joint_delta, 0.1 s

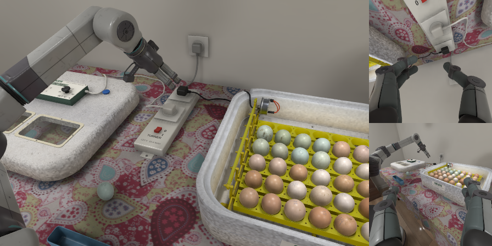R joints 67 51 -18 132 122 -54 61, 559 -55 237, 1 99 -12, 100 -1 1, 126, tips 0 -75 146, 12 74 147, -12 74 147. L joints 92 111 -49 83 -85 73 82, 539 752 196, 52 25 -81, -29 95 11, 51, tips 0 35 145, 12 -34 147, -12 -34 147. Torso joints 41. Camera 320 57 598, 28 73 -62, 92 -40 -5

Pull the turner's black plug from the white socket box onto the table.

R500500500500501500500500 L447425557412432527571499t500501501i500500500m500500500
